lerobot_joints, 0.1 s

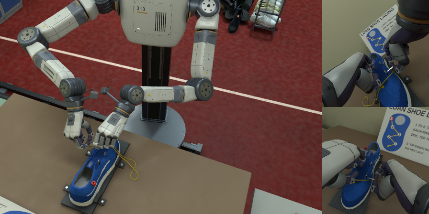R joints 64 49 -73 101 -135 55 -98, 632 -165 959, 10 44 -89, 97 -24 -1, 0, tips 17 36 106, 19 50 107, 7 45 63, -10 43 56, -22 42 51. L joints 46 3 -53 88 4 -60 42, 651 -110 983, 39 -20 -90, -84 31 -44, 4, tips 18 -33 106, 18 -61 108, 7 -43 74, -10 -40 66, -22 -39 60. Torso joints 730. Base. Camera 1253 139 1945, -65 -5 -76, -12 99 4
{"right_j1.pos": 63.9, "right_j2.pos": 49.0, "right_j3.pos": -72.8, "right_j4.pos": 101.4, "right_j5.pos": -134.7, "right_j6.pos": 54.6, "right_j7.pos": -98.0, "right_grip.pos": 0, "right_thumb_x.pos": 16.6, "right_thumb_y.pos": 35.9, "right_thumb_z.pos": 105.7, "right_index_x.pos": 19.4, "right_index_y.pos": 49.9, "right_index_z.pos": 107.3, "right_middle_x.pos": 6.6, "right_middle_y.pos": 44.6, "right_middle_z.pos": 63.0, "right_ring_x.pos": -10.1, "right_ring_y.pos": 43.1, "right_ring_z.pos": 55.9, "right_little_x.pos": -21.7, "right_little_y.pos": 41.5, "right_little_z.pos": 51.1, "left_j1.pos": 46.3, "left_j2.pos": 3.1, "left_j3.pos": -52.7, "left_j4.pos": 87.5, "left_j5.pos": 3.6, "left_j6.pos": -60.0, "left_j7.pos": 41.5, "left_grip.pos": 5, "left_thumb_x.pos": 17.5, "left_thumb_y.pos": -33.0, "left_thumb_z.pos": 106.3, "left_index_x.pos": 18.1, "left_index_y.pos": -61.5, "left_index_z.pos": 107.9, "left_middle_x.pos": 6.6, "left_middle_y.pos": -43.5, "left_middle_z.pos": 74.2, "left_ring_x.pos": -10.3, "left_ring_y.pos": -40.3, "left_ring_z.pos": 65.7, "left_little_x.pos": -21.6, "left_little_y.pos": -39.4, "left_little_z.pos": 59.7, "t1.pos": 730.0, "forward.pos": 0.0, "left.pos": 0.0, "turn_left.pos": 0.0}

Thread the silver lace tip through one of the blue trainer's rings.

{"right_j1.pos": 63.0, "right_j2.pos": 48.7, "right_j3.pos": -72.9, "right_j4.pos": 100.3, "right_j5.pos": -135.2, "right_j6.pos": 52.6, "right_j7.pos": -98.1, "right_grip.pos": 0, "right_thumb_x.pos": 17.8, "right_thumb_y.pos": 42.4, "right_thumb_z.pos": 102.9, "right_index_x.pos": 20.5, "right_index_y.pos": 44.2, "right_index_z.pos": 104.0, "right_middle_x.pos": 6.6, "right_middle_y.pos": 44.6, "right_middle_z.pos": 63.0, "right_ring_x.pos": -10.2, "right_ring_y.pos": 43.4, "right_ring_z.pos": 55.7, "right_little_x.pos": -20.9, "right_little_y.pos": 40.6, "right_little_z.pos": 51.7, "left_j1.pos": 45.6, "left_j2.pos": 3.2, "left_j3.pos": -53.0, "left_j4.pos": 86.8, "left_j5.pos": 2.8, "left_j6.pos": -59.2, "left_j7.pos": 41.6, "left_grip.pos": 5, "left_thumb_x.pos": 17.5, "left_thumb_y.pos": -32.6, "left_thumb_z.pos": 106.1, "left_index_x.pos": 18.1, "left_index_y.pos": -62.0, "left_index_z.pos": 107.5, "left_middle_x.pos": 6.5, "left_middle_y.pos": -43.6, "left_middle_z.pos": 74.3, "left_ring_x.pos": -10.3, "left_ring_y.pos": -40.5, "left_ring_z.pos": 65.1, "left_little_x.pos": -21.3, "left_little_y.pos": -39.5, "left_little_z.pos": 59.9, "t1.pos": 730.1, "forward.pos": -0.1, "left.pos": -0.2, "turn_left.pos": 0.0}
